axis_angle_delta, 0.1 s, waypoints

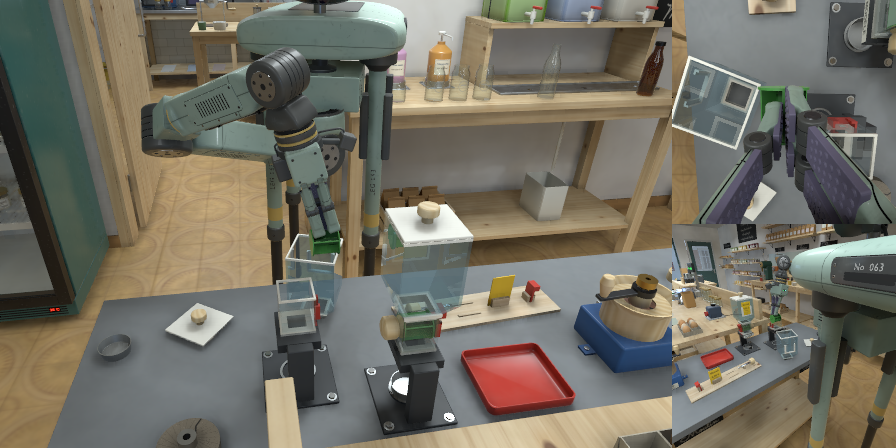R 630 75 251, -6 26 -96, 95 30 2, 1. Base. Camera 1320 168 637, -87 -9 -49, -11 99 1

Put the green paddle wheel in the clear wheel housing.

position: 2.1 -2.4 0.3; rotation: -0.17 0.25 0.95 3.8; gripper: 0.0
base: 0.0 0.0 0.0
